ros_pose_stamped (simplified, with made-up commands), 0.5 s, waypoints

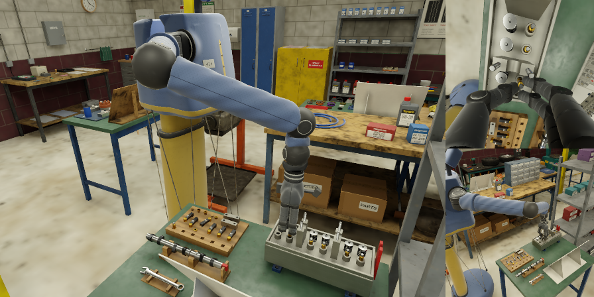R 794 -382 139, 1 -4 -100, 34 -94 4, 0, tips 0 -12 176, 15 13 179, -15 7 176. Camera 1125 -1098 763, -59 69 -41, 77 64 -2
pose: {position: {x: 0.7940, y: -0.3824, z: 0.1392}, orientation: {x: 0.985, y: 0.174, z: 0.001, w: 0.020}}
gripper: {position: 0.0000}
thumb: {thumb_x: 0.0000, thumb_y: -0.0122, thumb_z: 0.1764}
index: {index_x: 0.0152, index_y: 0.0135, index_z: 0.1787}
middle: {middle_x: -0.0152, middle_y: 0.0069, middle_z: 0.1761}

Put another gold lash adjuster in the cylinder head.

pose: {position: {x: 0.7937, y: -0.3817, z: 0.1232}, orientation: {x: 0.985, y: 0.173, z: 0.002, w: 0.022}}
thumb: {thumb_x: 0.0000, thumb_y: -0.0074, thumb_z: 0.1740}
index: {index_x: 0.0152, index_y: 0.0065, index_z: 0.1763}
